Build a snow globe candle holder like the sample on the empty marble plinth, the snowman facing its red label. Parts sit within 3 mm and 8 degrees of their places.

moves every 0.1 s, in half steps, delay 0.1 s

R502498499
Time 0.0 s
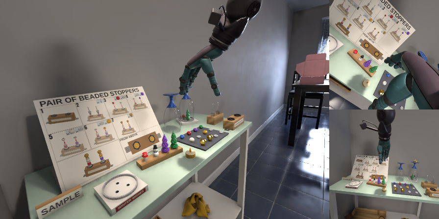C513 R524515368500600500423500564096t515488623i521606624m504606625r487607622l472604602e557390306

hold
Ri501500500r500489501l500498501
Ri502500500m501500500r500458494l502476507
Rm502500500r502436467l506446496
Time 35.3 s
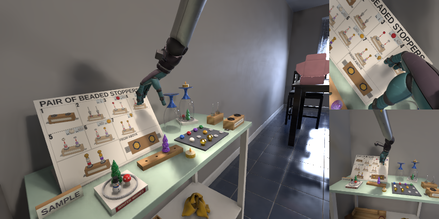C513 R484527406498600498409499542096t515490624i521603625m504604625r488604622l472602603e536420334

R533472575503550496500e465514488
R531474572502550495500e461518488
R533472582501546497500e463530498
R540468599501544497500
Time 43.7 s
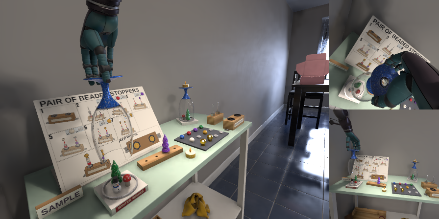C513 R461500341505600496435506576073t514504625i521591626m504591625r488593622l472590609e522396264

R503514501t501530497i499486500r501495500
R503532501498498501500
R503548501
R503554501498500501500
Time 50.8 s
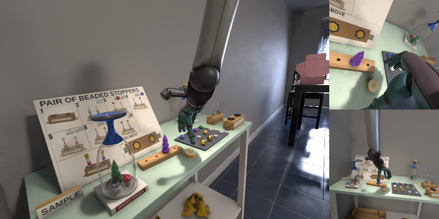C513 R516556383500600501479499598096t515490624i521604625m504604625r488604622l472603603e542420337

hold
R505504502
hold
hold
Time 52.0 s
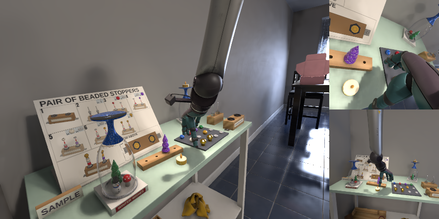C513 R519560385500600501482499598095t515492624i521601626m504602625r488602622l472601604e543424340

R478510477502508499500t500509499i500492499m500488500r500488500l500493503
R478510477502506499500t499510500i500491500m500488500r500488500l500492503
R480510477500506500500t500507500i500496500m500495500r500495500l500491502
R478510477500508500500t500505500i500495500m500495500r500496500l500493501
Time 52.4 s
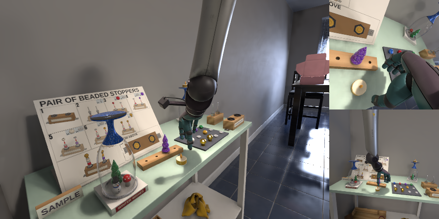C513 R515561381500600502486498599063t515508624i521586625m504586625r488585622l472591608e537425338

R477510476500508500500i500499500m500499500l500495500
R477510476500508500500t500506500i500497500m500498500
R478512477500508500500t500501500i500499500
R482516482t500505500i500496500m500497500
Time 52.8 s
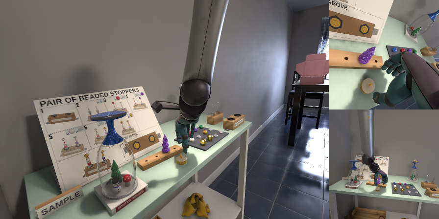C513 R511563378500600501490499600054t515513624i521582626m504582625r488581622l472583609e532426336

R486522485500504500500t500498500i500499500m500499500
R490528489
R495530494
R499532498
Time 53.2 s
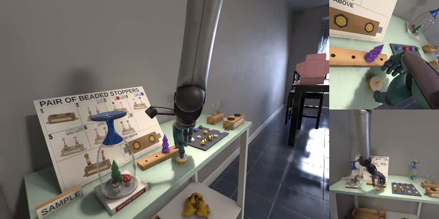C513 R508567375500600501493499600051t515515624i521580626m504580625r488581622l472583609e528430336

R502532499
R502532499
R502530499
hold
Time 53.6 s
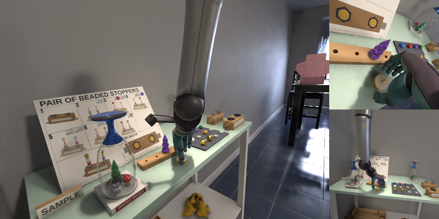C513 R508572375500600501493499600052t515513624i521580626m504581625r488581622l472583609e527435338

R502510499
hold
hold
hold
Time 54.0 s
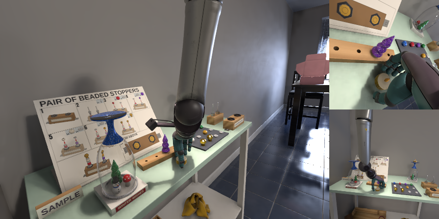C513 R508575375500600501493499600052t515513624i521580626m504581625r488581622l472583609e526437339

Rt500506500i500494500m500494500r500494500l500495500
Rt500512500i500488500m500488500r500488500l500489500
Ri500488500m500488500r500488500l500489500
Rt500511500i500488500m500488500r500488500l501489500
Rt500498500i500493500m500499500r500495500l501495500
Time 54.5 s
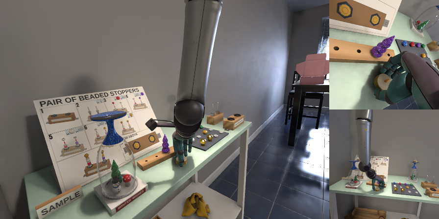C513 R507575375500600501493499600033t515522625i521570626m504571626r488571622l472574610e526437339

Rt500502499i500498499m500499499r500495500l500494500
Rt500508497i500498498m500499498
Rt501513497i500498498m500497498
R501496497t501509498i500498499m500498499
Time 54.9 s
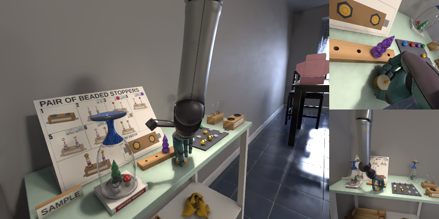C513 R508575375500600501493499600032t515522624i521567625m504570625r488564622l472566610e526437339

R501480497i500496499m500496499r500499500
R498458496t500506499e510464488
R488432488501490502500e514440478
R473414477500480500500e516422465
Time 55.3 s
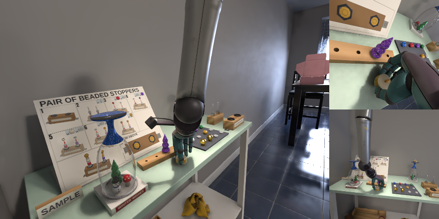C513 R507573375500600502493498600031t516523624i522568625m503570625r488563622l472565610e527435338

R457398467500468500500e516410450
R446390458500462500500
R441384453500458500500
R440382451500456500500
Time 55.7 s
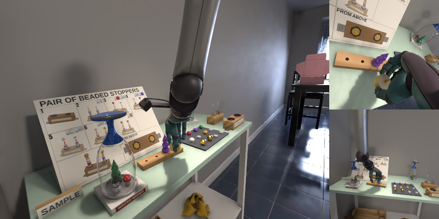C513 R501557370500600502479498598031t515523624i522568625m503570625r488563622l472565610e530421331

R439382452500456500500
R439382452500456500500
R439382452498456501500
R440380454498456501500
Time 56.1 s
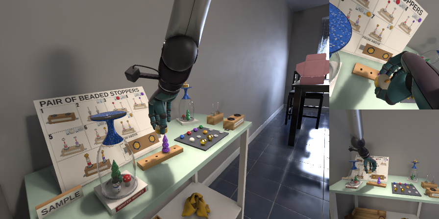C513 R491538363500600502455498589031t515523624i522568625m503570625r488562622l472565610e533405317

R441380453498456501500
R441384453500454500500
R439398452500456500500
R436420451500456500500
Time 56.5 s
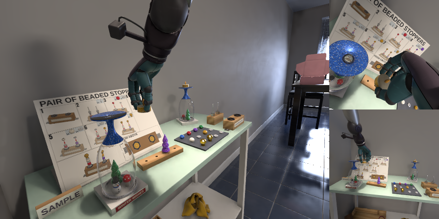C513 R480518355499600501434498575031t515523624i522568625m503570625r488562622l472565610e539394302

R425460443500456500500
R422498440500458500500
R433528450498470501500
R456538466498482501500
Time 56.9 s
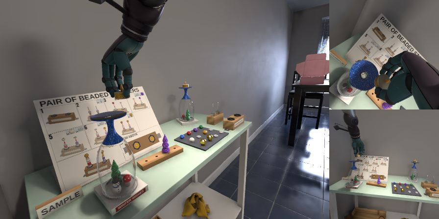C513 R468509346499600501417499556031t515523624i522568625m503570625r488562622l472565610e540392298

R480530481
hold
hold
hold
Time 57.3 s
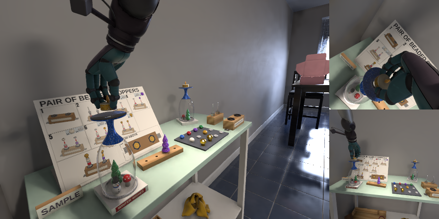C513 R462515341499600501413499549031t515523624i522568625m503570625r488562622l472565610e537395303

R503500501
hold
R503504501
R501512502
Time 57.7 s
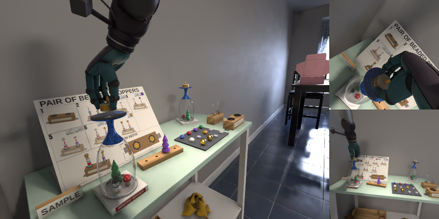C513 R462515341499600500413499549031t515523624i522568625m503570625r488562622l472565610e537395303

R501518502
R501518502
R503514501
hold
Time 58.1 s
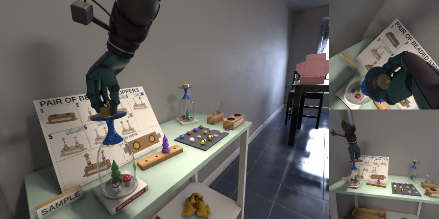C513 R462518342499600500413499549031t515523624i522568625m503570625r488562622l472565610e536396305

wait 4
Rt500504500i499498500m501498500
Rt500501500i500500501m500499500
Rt500498500i500502500m500502500r500502500l500502500
Rt500496500i500504500m500504500r500505500l500505500
Rt500492500i500510500m500509500r500510500l500514500
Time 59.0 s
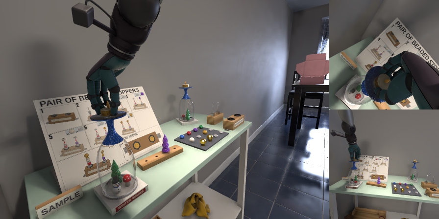C513 R462518342499600501413499549033t515522624i521569625m503571625r488563622l472566610e536397306

Ri500509500r500515500l500513500
Rt500496500m500504500r500511500l501510499
Rr500507500
hold
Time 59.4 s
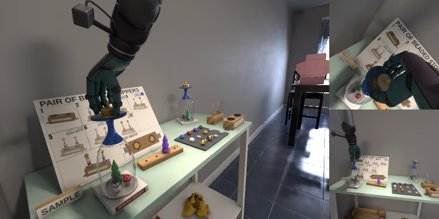C513 R462519342499600500413499549049t515515624i521578625m504579626r488578622l472580609e536397306

Rl500501500
R502488499
R502470499
R505444497
R511418495
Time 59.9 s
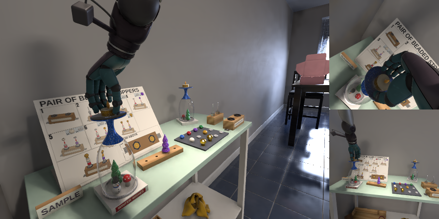C513 R462517342499600500413499549049t515515624i521578625m504579626r488579622l473581609e536396305

R524404486
R542400473
R553412467
R549432469
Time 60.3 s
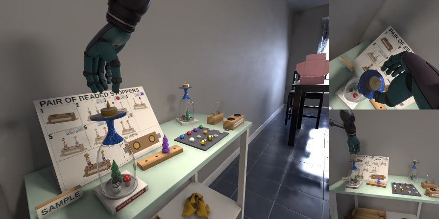C513 R465503340499600501413498549049t515515624i521579625m504579626r488579622l473581609e542389292

R537456480500500500500
R520476490
R509490496
hold
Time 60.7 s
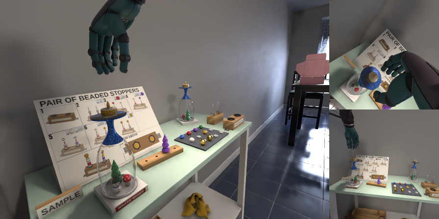C513 R471494336498600501413498549049t515515624i521579625m504579626r488579622l473581609e550385284

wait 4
R504498500
hold
hold
R489520510t500498500i500502500m500502500r500502500l500502500
R472544520
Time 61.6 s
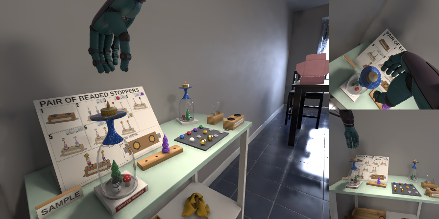C513 R471494336499600501413498549049t515515624i521579625m504579626r488579622l473581609e551384283

R456570533
R451582535
R462586527
R478580515
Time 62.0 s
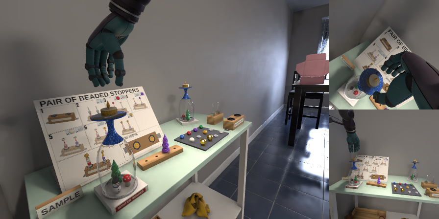C513 R465503340499600501413499549052t515513624i522580625m504580626r488581622l472583609e542389292

R494570505
R501558502
R502540499
R502520499
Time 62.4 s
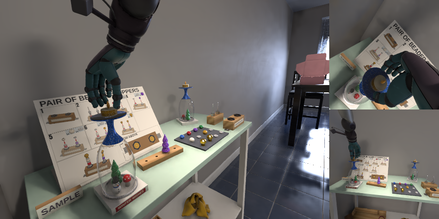C513 R462516342499600501413499549052t515513624i522580625m504580626r488581622l472583609e537395304

hold
hold
hold
Rt500512500i499488500m500488500r500488500l500487500
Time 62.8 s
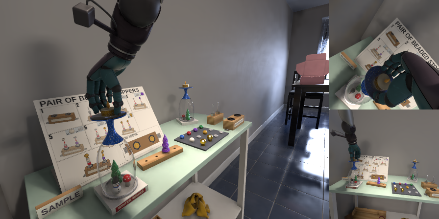C513 R462518342498600501413498549052t515513624i522580625m504580626r488581622l472583609e537397307

hold
Rt500512500i500488500m500487500r500488500l500488500
Rt500509500l500495500
Rt500499500i500499500m501498499r500494500l500495500
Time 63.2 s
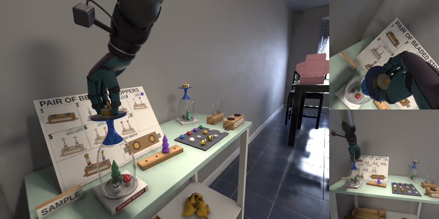C513 R462518342498600501413498549032t515523625i521569626m503570626r488568622l472570609e537397307

Rt500504498i500498499
Rt500509498i500496499m501497498
Rt501512498i500495499
R503498501m500496499
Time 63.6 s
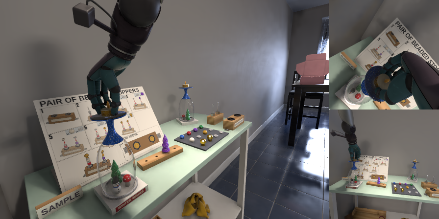C513 R462518342499600501413498549032t515523624i521568625m504570626r488564622l472566609e537397307

R501496502t501511498i499493499m500494499r500499500l500498500
Rm500493499
R498496501t500509498i499494498
R500498500t500507499i500495499m500495499r500499500
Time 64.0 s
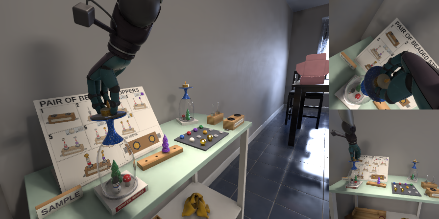C513 R462518342499600501413498549030t516524624i521568626m504570626r488563622l472564609e537397306

R500502500m500495498
Rt500508498i500496499
R503502501t500509498
hold
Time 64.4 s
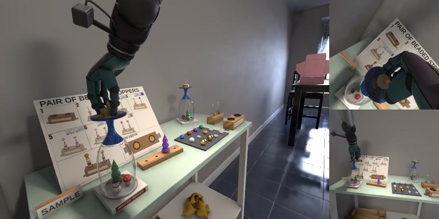C513 R462518342499600501413498549031t516523624i521567625m504569626r488562622l472564609e536397307

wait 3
Rt500505500i500498500m500498500
Rt500499500i500499500m500499500
Rt500498500i500502500m500502500r500502500l500502500
Rt500496500i500504500m500504500r500505500l500505500
Rt500492500i500511500m500510500r500513500l500513501
Rt500493500l500514500
Rt500496500m500505500r500511500l500512500
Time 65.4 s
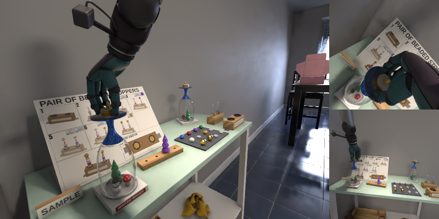C513 R462519342499600501413498549044t516516625i521575626m504576626r488570622l472573610e536397307

Ri500502500m500501499r500507500
Rt500501500
hold
R502488499
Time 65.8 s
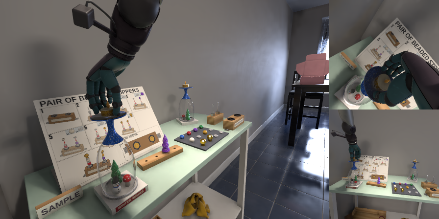C513 R462519342499600501413498549049t515514625i521579626m504579625r488579622l472581610e536397307

R502470499
R505444497
R511418495
R524404486e532454411
